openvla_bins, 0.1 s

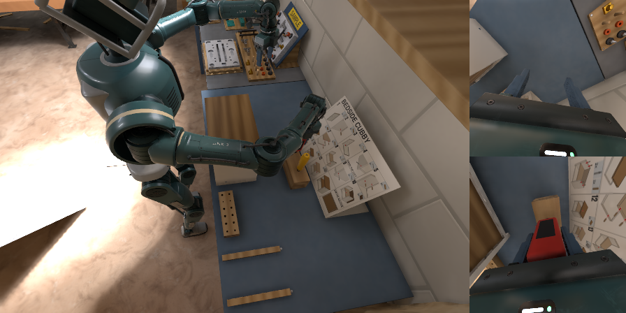R 261 -58 904, -3 56 83, 98 -16 15, 51. L 135 -444 992, 0 55 83, 65 -63 42, 70. Base. Camera 1712, 1 -53 -85

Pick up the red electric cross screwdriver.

128 128 128 128 128 128 47 128 128 128 128 128 128 162 128 128 128
